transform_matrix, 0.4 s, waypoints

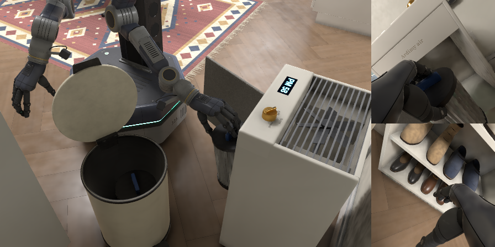R 427 10 393, 0 0 -100, 100 0 0, 96, tips 15 -12 123, 21 106 124, 4 106 125, -13 107 122, -28 104 102. L 206 563 363, 3 57 -82, -4 -82 -58, 71, tips 16 -8 125, 21 -98 127, 3 -91 126, -12 -93 121, -28 -92 108. Camera 851 824 1076, -61 -37 -70, -53 85 1
right matrix: -0.001 1.000 -0.002 0.427 1.000 0.001 -0.001 0.010 -0.001 -0.002 -1.000 0.393; gripper: 0.096; thumb: 0.015 -0.012 0.123; index: 0.021 0.106 0.124; middle: 0.004 0.106 0.125; ring: -0.013 0.107 0.122; little: -0.028 0.104 0.102
left matrix: 0.999 -0.044 0.032 0.206 -0.055 -0.817 0.574 0.563 0.001 -0.575 -0.818 0.363; gripper: 0.071; thumb: 0.016 -0.008 0.125; index: 0.021 -0.098 0.127; middle: 0.003 -0.091 0.126; ring: -0.012 -0.093 0.121; little: -0.028 -0.092 0.108

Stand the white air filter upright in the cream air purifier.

right matrix: 0.000 1.000 -0.001 0.427 1.000 0.000 -0.001 0.010 -0.001 -0.001 -1.000 0.393
left matrix: 0.999 0.043 0.007 0.215 0.027 -0.740 0.672 0.668 0.034 -0.671 -0.741 0.337; gripper: 0.056; thumb: 0.015 -0.041 0.120; index: 0.021 -0.088 0.129; middle: 0.004 -0.078 0.124; ring: -0.012 -0.086 0.122
